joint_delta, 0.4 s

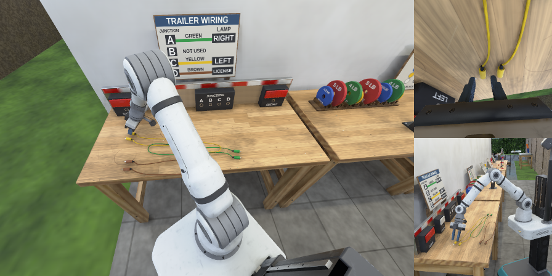R joints 0 41 96 47 29 -84, 714 75 37, 36 35 -86, -70 72 0, 32. Torso joints 477. Base. Head -37 49. Camera -13 104 656, 53 -39 -75, -60 -80 0

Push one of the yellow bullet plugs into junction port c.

R499520502532485465500 B500500500
